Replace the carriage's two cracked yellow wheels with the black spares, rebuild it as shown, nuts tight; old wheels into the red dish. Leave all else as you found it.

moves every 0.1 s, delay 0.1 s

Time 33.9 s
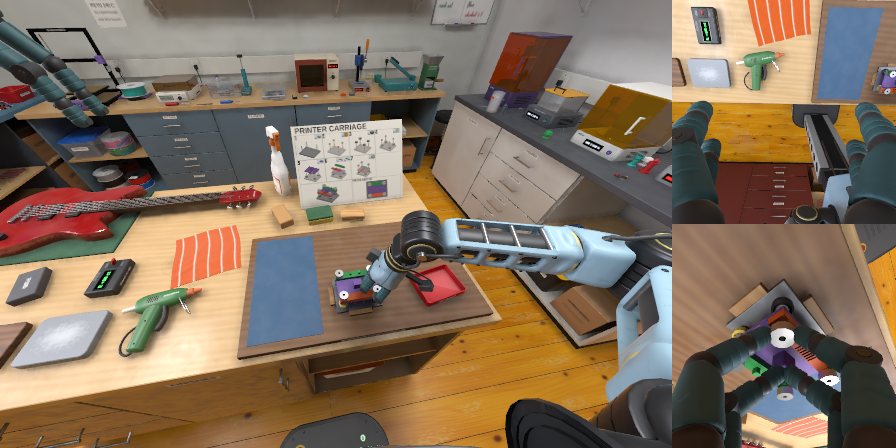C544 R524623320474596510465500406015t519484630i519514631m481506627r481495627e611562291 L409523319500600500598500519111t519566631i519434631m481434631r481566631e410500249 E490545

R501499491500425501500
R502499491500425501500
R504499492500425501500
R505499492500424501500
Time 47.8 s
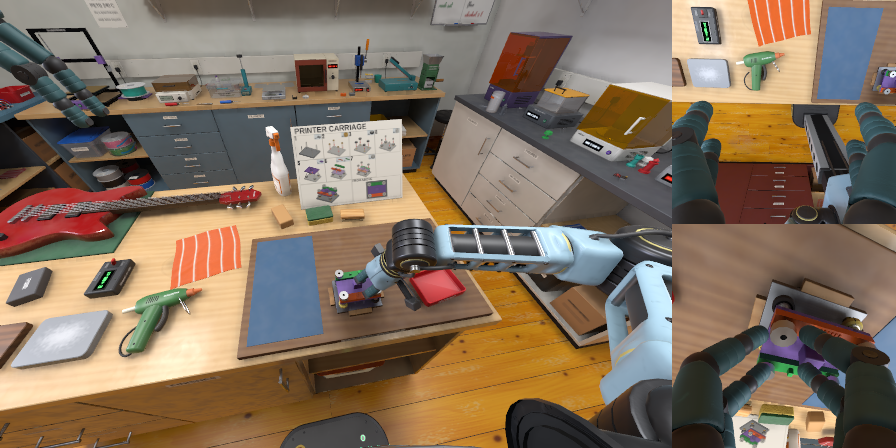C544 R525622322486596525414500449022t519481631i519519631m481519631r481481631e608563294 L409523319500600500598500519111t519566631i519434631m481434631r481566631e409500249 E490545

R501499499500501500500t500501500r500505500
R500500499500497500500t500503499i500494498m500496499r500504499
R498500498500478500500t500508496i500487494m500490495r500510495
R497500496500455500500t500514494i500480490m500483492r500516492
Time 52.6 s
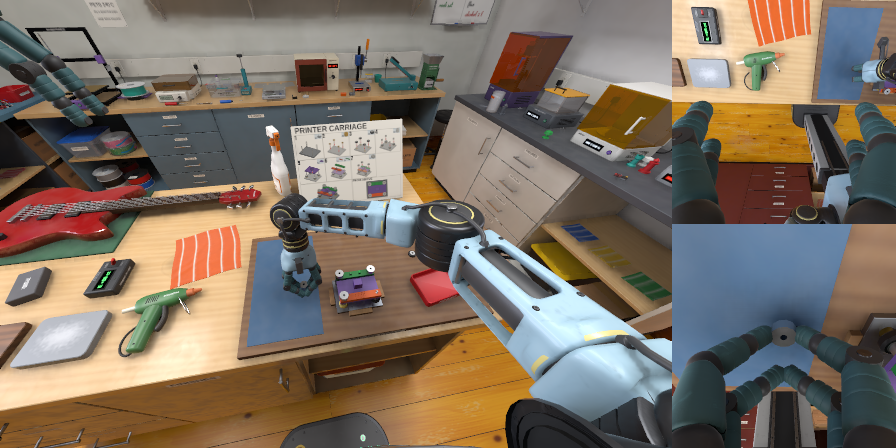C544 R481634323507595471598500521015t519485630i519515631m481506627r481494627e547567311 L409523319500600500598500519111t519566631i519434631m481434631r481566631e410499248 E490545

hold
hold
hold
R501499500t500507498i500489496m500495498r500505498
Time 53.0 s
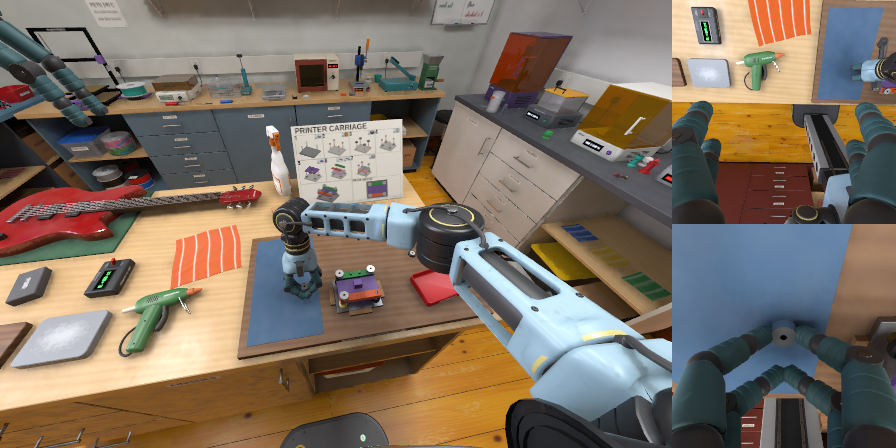C544 R481636323505596471598500518014t519485630i519515631m481506627r481494627e548568311 L409523319500600500598500519111t519566631i519434631m481434631r481566631e410499248 E490545

R501498500t500501500i500501500m500499500r500499500
R501493499t500498500i500502500m500502500r500498500
R501486499500504500500t500496500i500504500m500504500r500496500
R500474499500522500500t500492499i500506499m500510501r500491501
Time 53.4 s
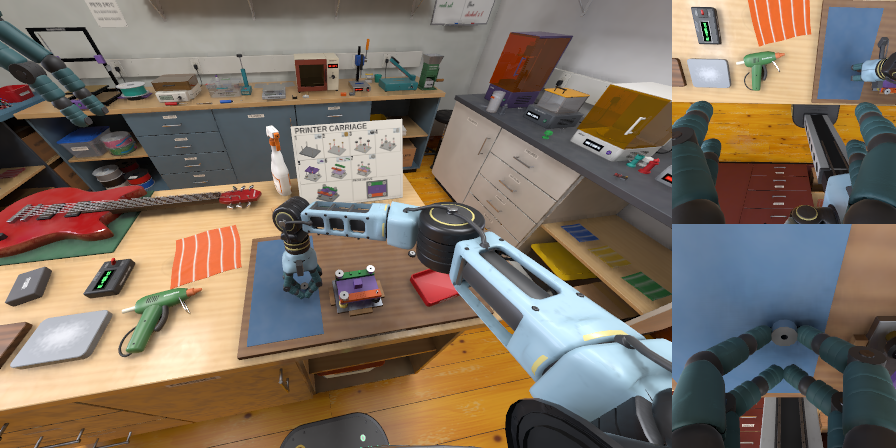C544 R481634323505596471598500518020t519482631i519518631m481508627r481492627e548567311 L409523319500600500598500519111t519566631i519434631m481434631r481566631e410499248 E490545

R500464500500543500500t500494500i500506500m500512503r500489503
R504458501500559500500t500497500i500504500m500511503r500489503
R511457503500568500500m500508502r500492502
R522464506499572501500m500505501
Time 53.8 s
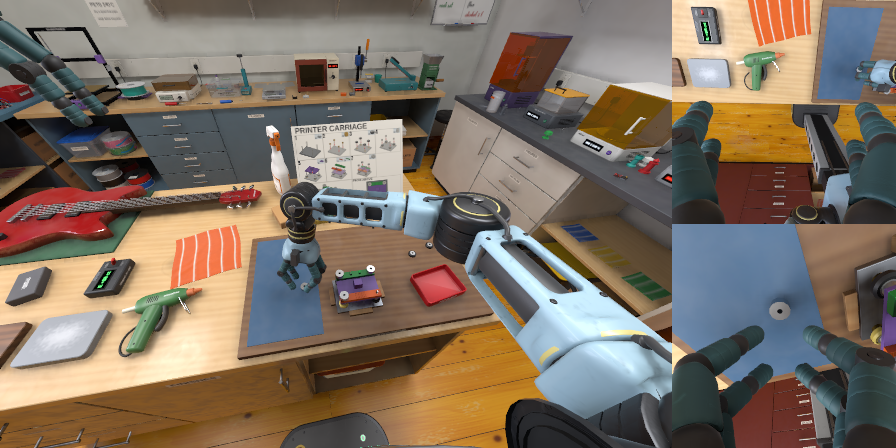C544 R481622324489596474593500462031t519477631i519523631m481520630r481480630e560562313 L409523319500600500598500519111t519566631i519434631m481434631r481566631e410499248 E490545

R531474508499573501500m500503501r500497501
R539486509499573501500m500502501
R543495510499571501500
R539505509499565501500m500501500e547494485
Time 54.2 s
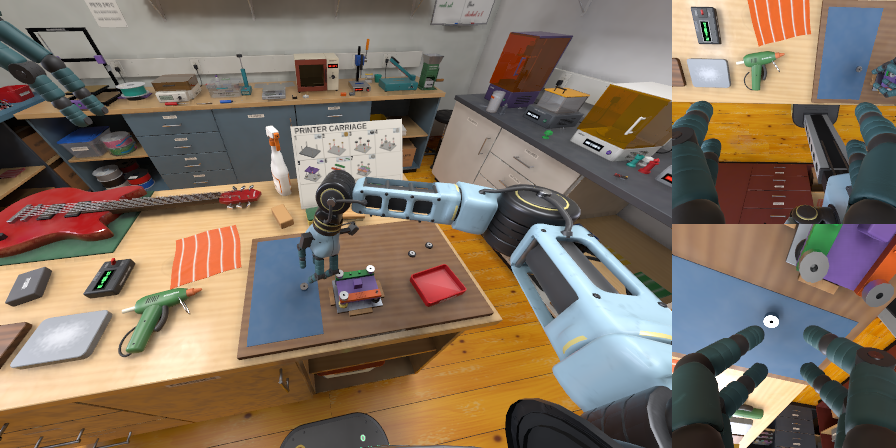C544 R490616327474596489544501410031t519477631i519524631m481523631r481477631e575559312 L409523319500600500598500519111t519566631i519434631m481434631r481566631e410499248 E490545

R531512508499555501500
R520518504499537500500
R510520502499520500500
R504515500
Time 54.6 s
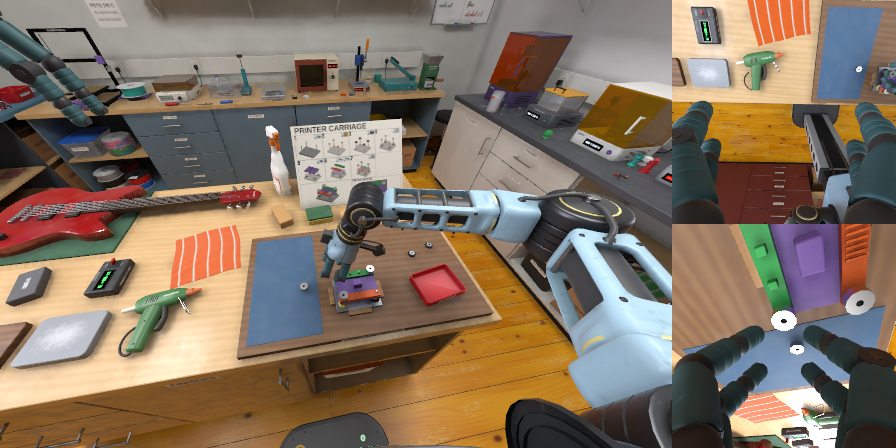C544 R500620331471596505486501401031t519477631i519524631m481523631r481477631e589559307 L409523319500600500598500519111t519566631i519434631m481434631r481566631e409500249 E490545

hold
hold
hold
hold
hold
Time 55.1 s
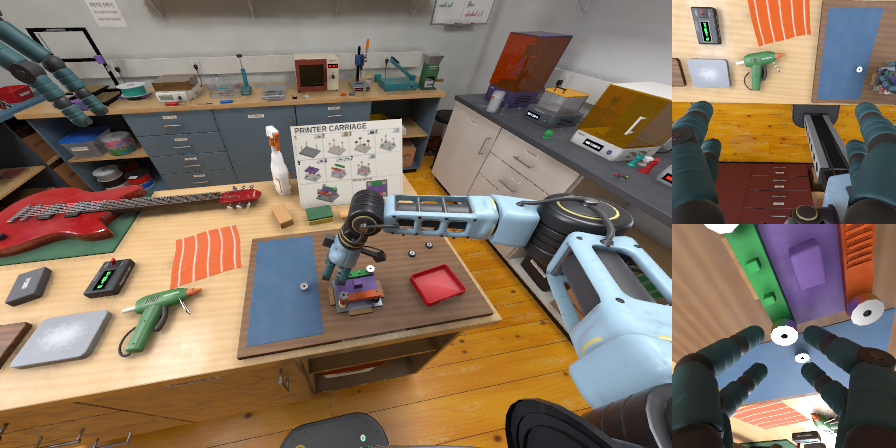C544 R500623331471596505484500401031t519477631i519524631m481523631r481477631e589560307 L409523319500600500598500519111t519566631i519434631m481434631r481566631e410499249 E490545

R500501499500502500500t500511500i500488500m500488500r500512500
R500501499500504500500
Rt500503500i500497499m500497499r500503499
Rt499508496i500486494m500487494r500513494
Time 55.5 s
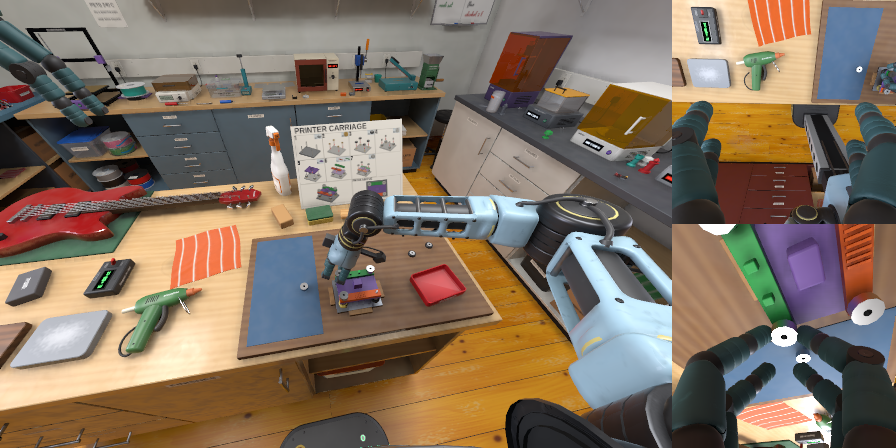C544 R500623331471596506481500402018t519483631i519517632m481515631r481486631e589560307 L409523319500600500598500519111t519566631i519434631m481434631r481566631e410499248 E490545

Rt499520490i500468482m500471483r500529483
Rt500530482i500457469m500460470r500540470
R501500499i500458469m500469476r500531476
R501501498500496500500t500529483i500458468m500469475r500531475
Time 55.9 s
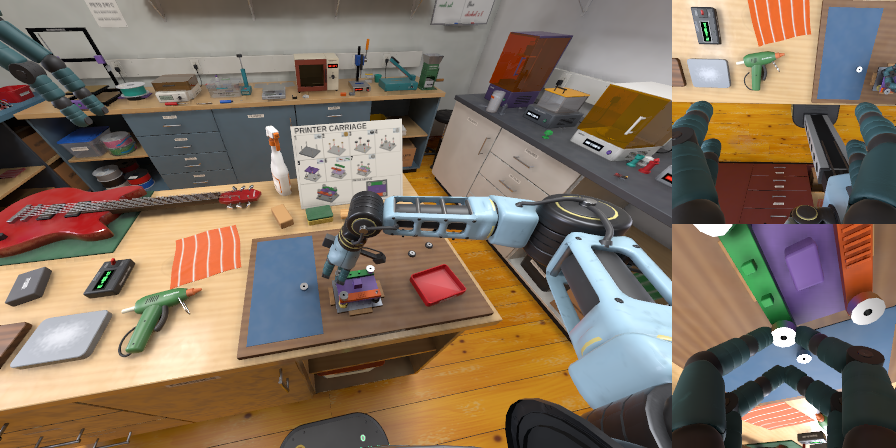C544 R500623331471596506480500402013t519486629i519515630m481505626r481496626e589560307 L409523319500600500598500519111t519566631i519434631m481434631r481566631e410499248 E490545

R501501496500476500500
R501501494500457500500
R501500494500459500500
hold
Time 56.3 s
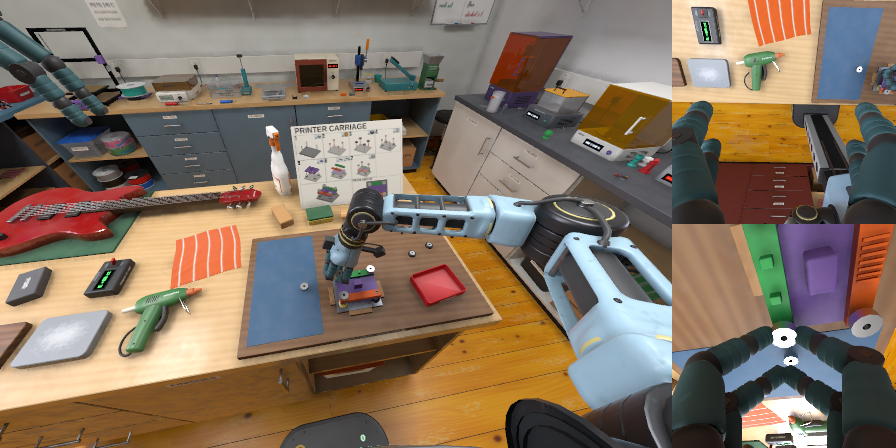C544 R500623330471596498508500400013t519486629i519515630m481505626r481496626e588560307 L409523319500600500598500519111t519566631i519434631m481434631r481566631e410499248 E490545

hold
R501500498500496500500
hold
hold
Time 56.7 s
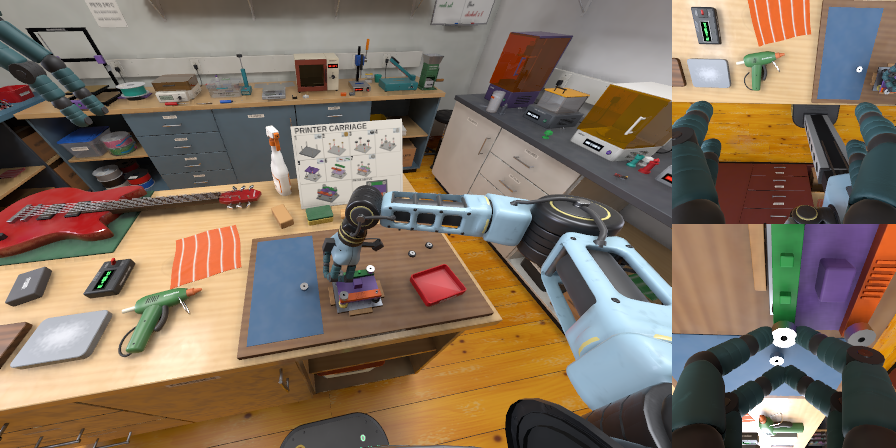C544 R500623329472596493523500403013t519486629i519515630m481505626r481496626e587561308 L409523319500600500598500519111t519566631i519434631m481434631r481566631e410499248 E490545

hold
R502500496500476500500t500524488i500462476m500474482r500526482
R503499494500452500500t500521490i500467480m500478486r500522486
R505499493500434500500t500519492i500470484m500481489r500518489
R506499493500428501500t500517493i500473486m500484491r500516491
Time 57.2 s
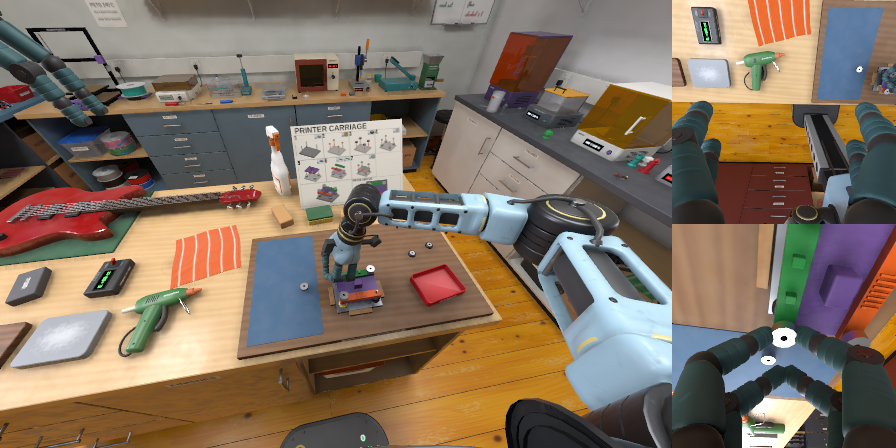C544 R500623328476596485552499414014t519485630i519515630m481505627r481495627e584561309 L409523319500600500598500519111t519566631i519434631m481434631r481566631e410499248 E490545

R507499494500426501500t500516494i499474487m500485492r500514492
R508499496500425501500t500515494i499476488m500487493r500513493
R508499498500425500500t500514495i499477489m500488494r500512494
R509500499500425500500e470493507
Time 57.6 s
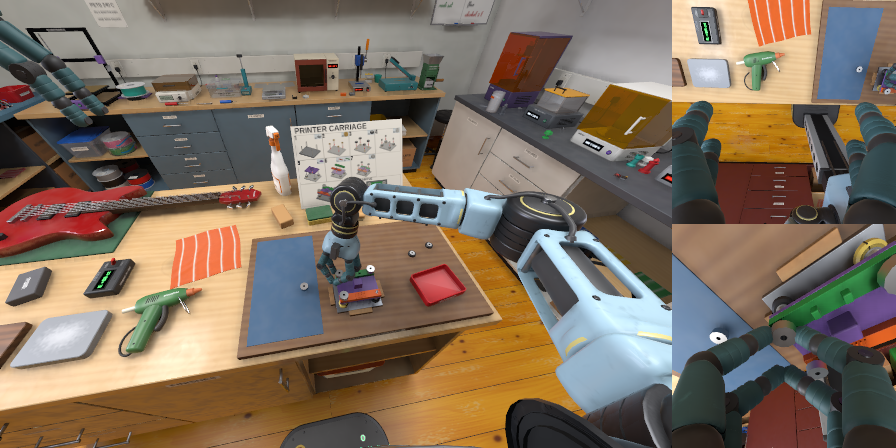C544 R503623326492596472596500471014t519485630i519515630m481506627r481495627e577562311 L409523319500600500598500519111t519566631i519434631m481434631r481566631e410499249 E490545

R508500501500425500500t500513495i499478490m500489494r500511494
R508500503500425500500i499479490
R507500504500425500500i499479490m500489495r500511495
R505499505500424500500i499479491r500510495
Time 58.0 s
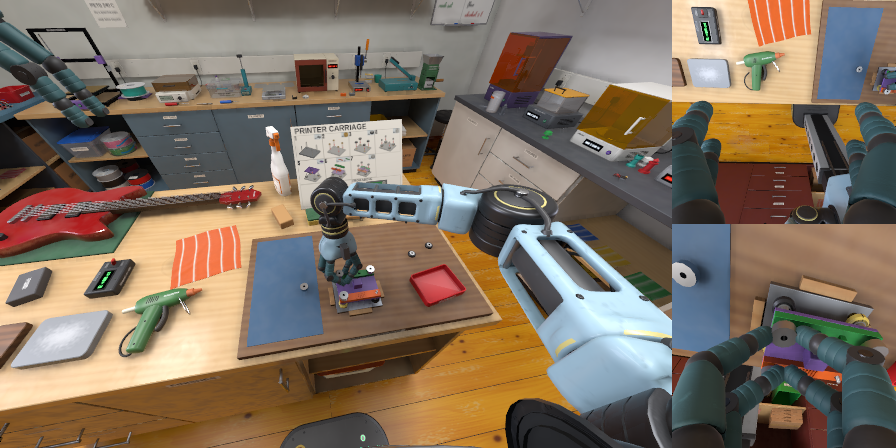C544 R506623327518596477579500561014t519485630i519515631m481506627r481495627e567559313 L409523319500600500598500519111t519566631i519434631m481434631r481566631e410500248 E490545

R504500507500424500500i499479491m500490495
R502499507500424499500
R501500507500425499500
R499500507500425500500
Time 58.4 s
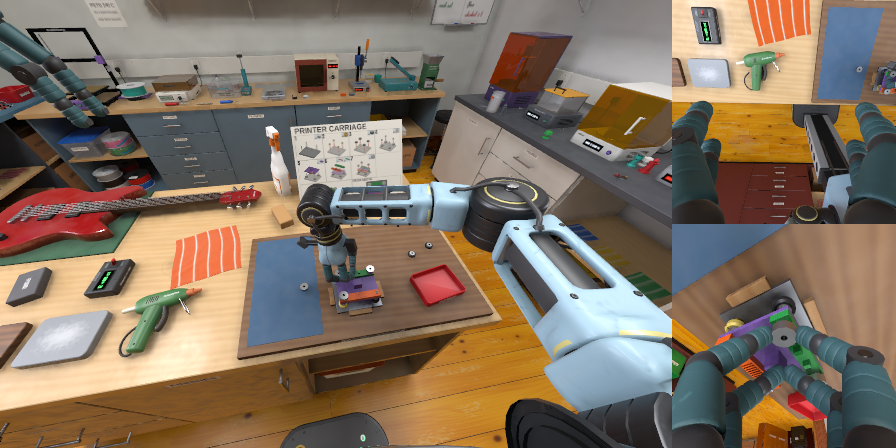C544 R508623329529596495516500599015t519485630i519516631m481506627r481495627e565557313 L409523319500600500598500519111t519566631i519434631m481434631r481566631e410500248 E490545

R497500507500425500500
R496500506500425500500
R495499505500425500500
R494500504500429500500
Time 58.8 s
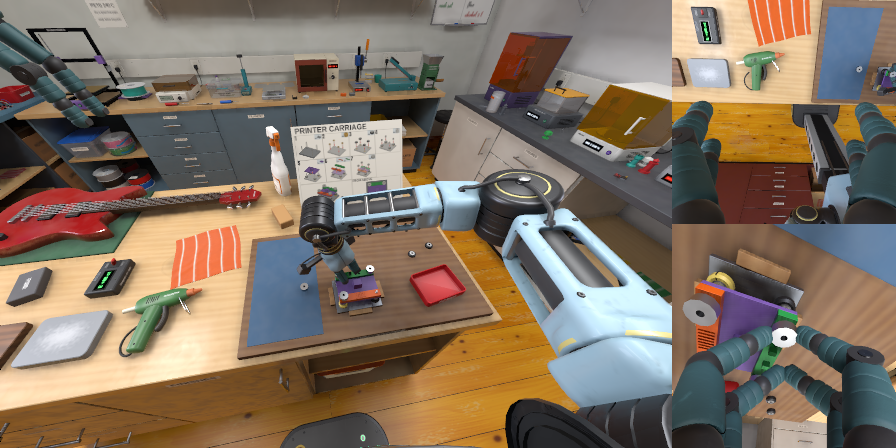C544 R506623333520596521429500570015t519485630i519516631m481506627r481495627e570553313 L409523319500600500598500519111t519566631i519434631m481434631r481566631e409500248 E490545

R495499502500448500500
hold
hold
R500500499
